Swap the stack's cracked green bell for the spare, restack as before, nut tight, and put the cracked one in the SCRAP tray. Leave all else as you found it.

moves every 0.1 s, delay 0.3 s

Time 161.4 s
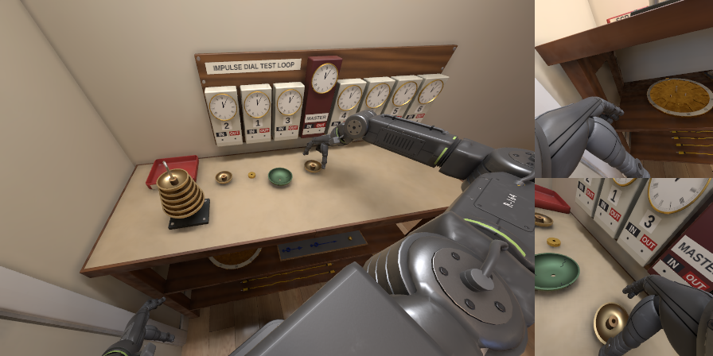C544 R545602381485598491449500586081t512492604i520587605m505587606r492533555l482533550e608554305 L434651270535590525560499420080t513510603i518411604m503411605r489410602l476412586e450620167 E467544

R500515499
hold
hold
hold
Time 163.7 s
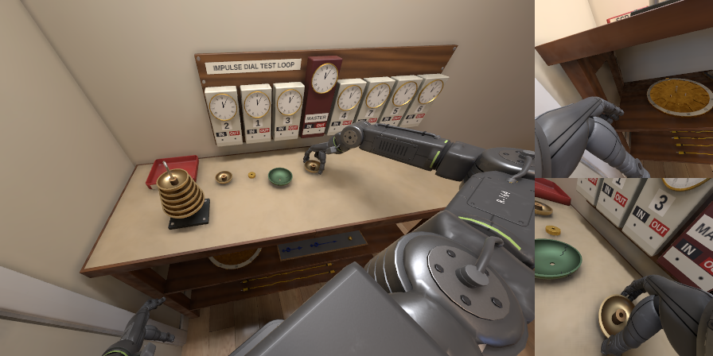C544 R546610381485598491449500586063t512499605i520577606m505574605r492533555l482533550e607555306 L434651270535590525560499420080t513510603i518411604m503411605r489410602l476412586e450620167 E467544

Rm500488499r500500498
Rr500500498l500500498
Rm500489498r500500498l501501498
hold
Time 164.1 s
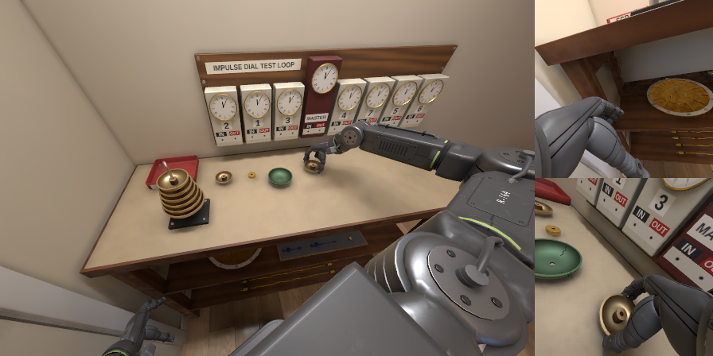C544 R546610381485598491449500586059t513503605i520574605m505573605r492533552l482533547e607555306 L434651270535590525560499420080t513510603i518411604m503411605r489410602l476412586e450620167 E467544

Rr500500498l500501498
R500497499
R500487499
R499475498r499501499l500501499
R491461494500498500500
R481452489500496500500
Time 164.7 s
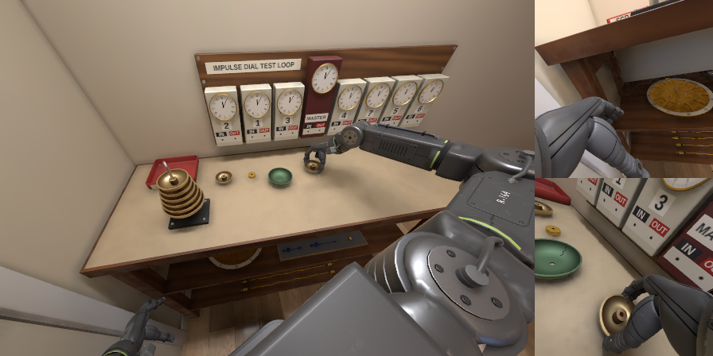C544 R546610381485598491449500586059t513502605i520573605m505573605r492533549l482534544e607555306 L434651270535590525560499420080t513510603i518411604m503411605r489410602l476412586e449620167 E467544

R467452482500493500500
R455457476500491500500r500501499
R447462472500489500500
R443464470500488500500
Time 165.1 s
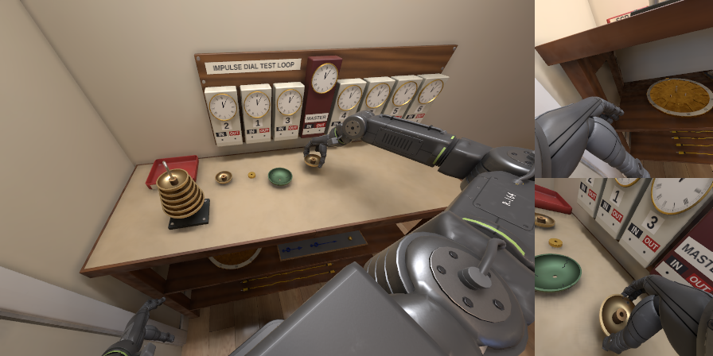C544 R543601380485598491447500585059t513502605i520573605m505573605r491534548l482535543e608554306 L434651270535590525560499420080t513510603i518411604m503411605r489410602l476412586e449620167 E467544

R442466469500487500500
R441466468500487500500
R441466468500487500500
R441466468500487501500e470486528
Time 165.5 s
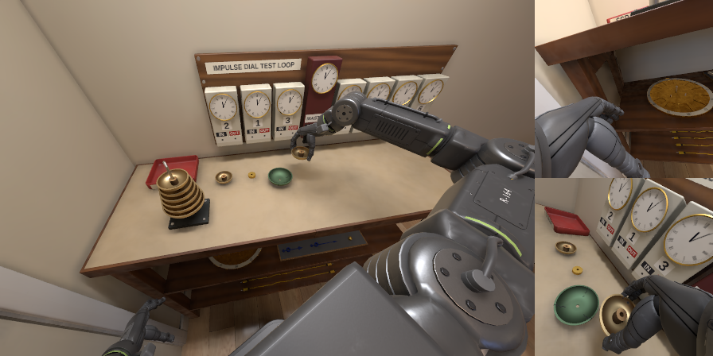C544 R528588372487599489439500579059t513502605i520573605m505573605r492535547l482535543e604552310 L434651270535590525560499420080t513510603i518411604m503411605r489410602l476412586e450620167 E467544

R442466468500487501500e467482528
R442466469500487501500e465479527
R442466468500487500500
R442466468500487500500
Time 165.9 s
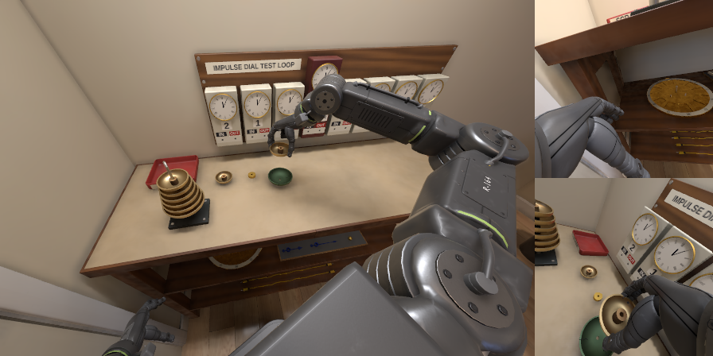C544 R509577363489599487428501569059t513502605i520573605m505573605r492535547l482535543e597549319 L434651270535590525560499420080t513510603i518411604m503411605r489410602l476412586e450620167 E467544

R441466468500488500500
R441466469500488501500
R441468468500487501500
R441469468500487501500e446477515
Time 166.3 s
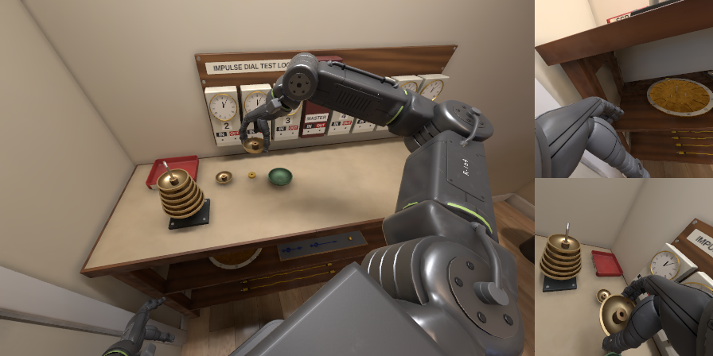C544 R491567353491599486419501558059t513502605i520573605m505573605r492535547l482535543e585543327 L434651270535590525560499420080t513510603i518411604m503411605r489410602l476412586e450620167 E467544

R441474467500487501500e445477511
R441480467500488500500e444479508
R441488468500488500500e444483505
R443496469500489501500
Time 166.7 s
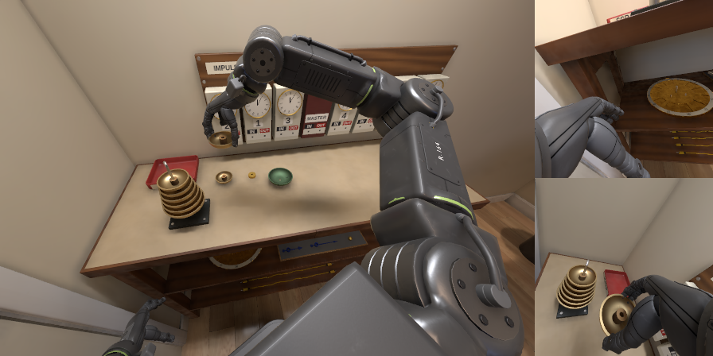C544 R472557343492598484411500546059t513502605i520573605m505573605r492535547l482535543e568536334 L434651270535590525560499420080t513510603i518411604m503411605r489410602l476412586e450620167 E467544

R452508474500491501500
R464516480500493501500
R479515487
hold
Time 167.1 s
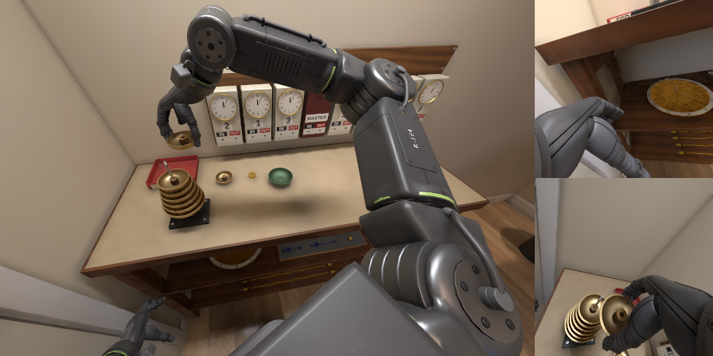C544 R454552333495598483406501534059t513502605i520573605m505573605r492535547l482535543e550529336 L434651270535590525560499420080t513510603i518411604m503411605r489410602l476412586e450620167 E467544

R497504497
hold
hold
hold
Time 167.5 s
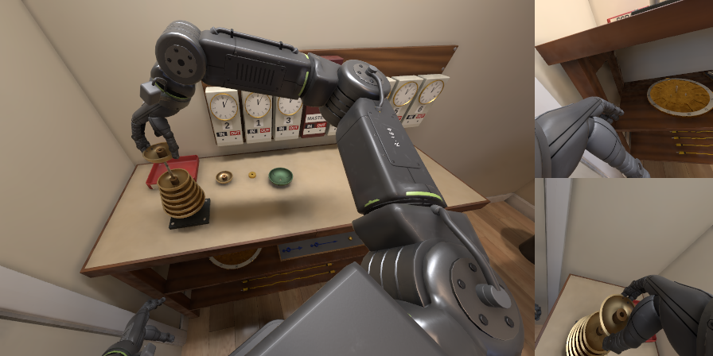C544 R445556328496598483404501528059t513502605i520573605m505573605r492535547l482535543e542530336 L434651269535590525560499420080t513510603i518411604m503411605r489410602l476412586e450620167 E467544

hold
hold
R502499499
R503499499
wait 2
R501499500
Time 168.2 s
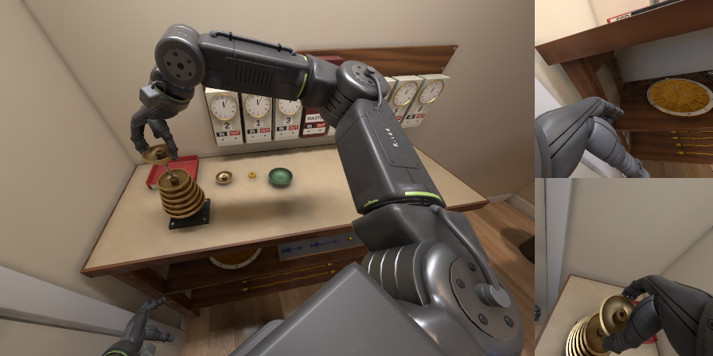C544 R444557328495598483404500528059t513502605i520573605m505573605r492535547l482535543e542531337 L434651269535590525560499420080t513510603i518411604m503411605r489410602l476412586e450620167 E467544

hold
hold
hold
R500500499
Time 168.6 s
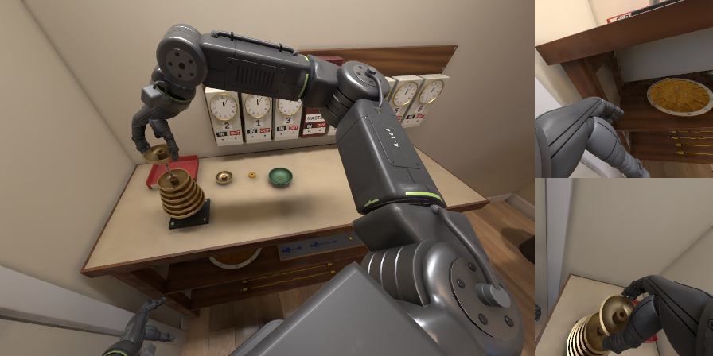C544 R445557328495598483404500528059t513502605i520573605m505573605r492535547l482535543e542531337 L434651269535590525560499420080t513510603i518411604m503411605r489410602l476412586e450620167 E467544

R500502498
R500504498
R500506498
R500506499
R500507499
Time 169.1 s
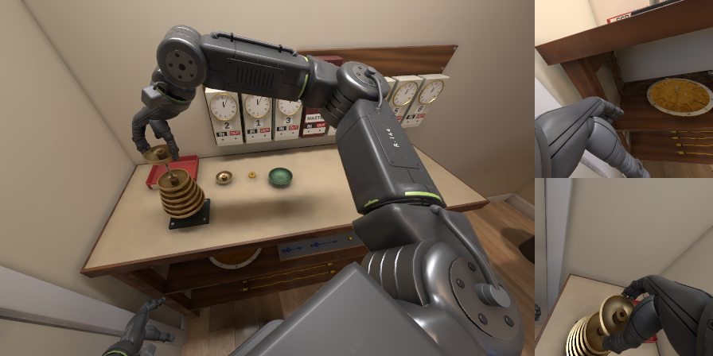C544 R444557328495598483404500528059t513502605i520573605m505573605r492535547l482535543e542531337 L434651269535590525560499420080t513510603i518411604m503411605r489410602l476412586e450620167 E467544

R501505500
R501503499
R501501499t499516500i499493500m500490499r500501499
hold
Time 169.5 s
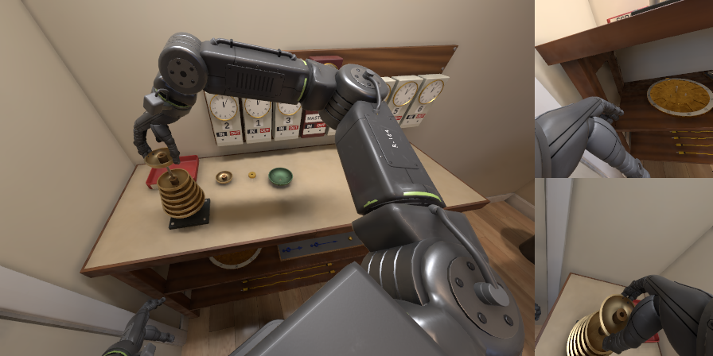C544 R444559328495598483404500528059t513502605i520573605m505573605r492535547l482535543e542532337 L434651269535590525560499420080t513510603i518411604m503411605r489410602l476412586e450620167 E467544

hold
hold
R501513499
R501526499
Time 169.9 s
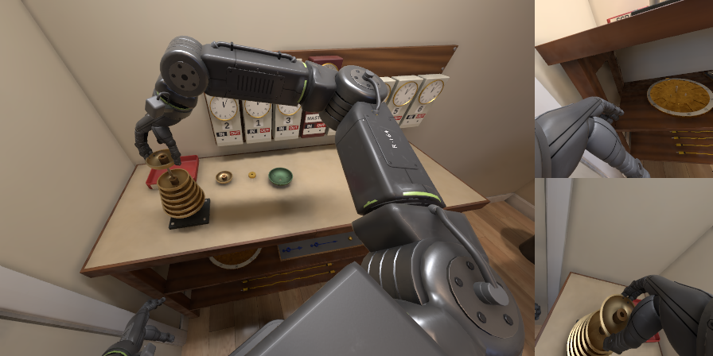C544 R444560328495598483404500528059t512502605i520573605m505573606r492536547l482535543e542533337 L434651269535590525560499420080t513510603i518411604m503411605r489410602l476412586e450620167 E467544

R501533499
R501530500
R501520499e500505501
Rt502516500e500501500
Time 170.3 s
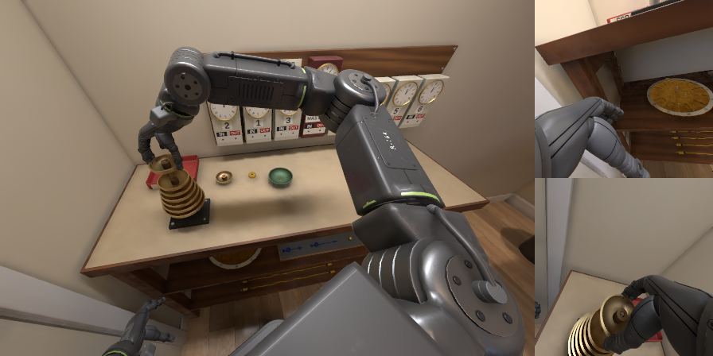C544 R444565328495598483404500528059t511502605i520573605m505573606r492536547l482535543e542534338 L434651270535590525560499420080t513510603i518411604m503411605r489410602l476412586e450620167 E467544

hold
hold
hold
R500500499500499500500t500512500i500494500m500492499
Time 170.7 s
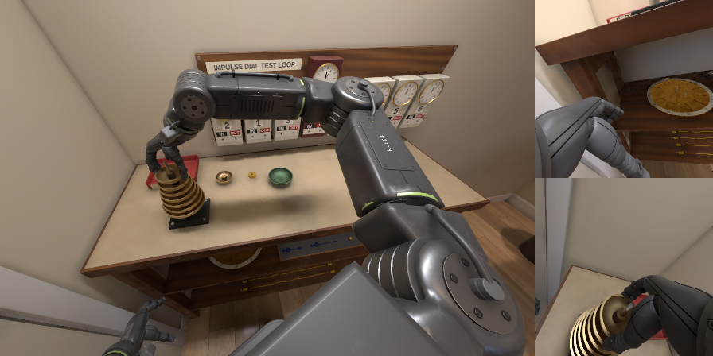C544 R444572328495598483404500528059t512502605i520573605m505573606r492536547l482535543e543537338 L434651269535590525560499420080t513510603i518411604m503411605r489410602l476412586e450620167 E467544

Rt500504500i500498500m500497500
Rt500499500i500501500m500501500
R501499499500499500500t500499500i500502500m500502500
Rt500499500i500502500m500502500
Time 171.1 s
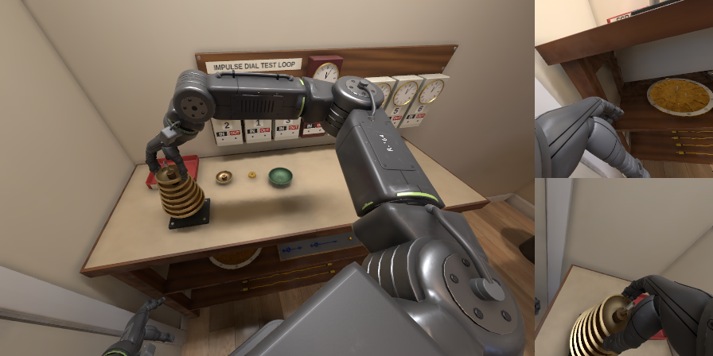C544 R444572328495598483404500528059t512502605i520573605m505573606r492536547l482535543e543537338 L434650269535590525560499420080t513510603i518411604m503411605r489410602l476412586e450620167 E467544

R501497500t500499500i500502500m500502500
R501484499t500495500i500507500m500507500r500499501l500499501
R500469499t500494500i500508500m500509500r500497503l500500502
R500455499500501500500r500499505l500499503
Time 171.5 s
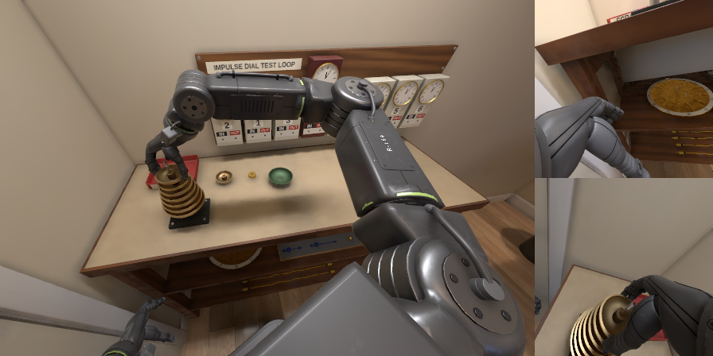C544 R444572328496598483404500527064t512499604i520576605m505575606r492536547l482535543e543537338 L434650269535590525560499420080t513510603i518411604m503411605r489410602l476412586e450620167 E467544

R502449501t501500500r500499504l500498505
R508452512501502500500
R515462525501502500500t500501500r500501503
R521485538502503499500r500501503l501500501e515496499
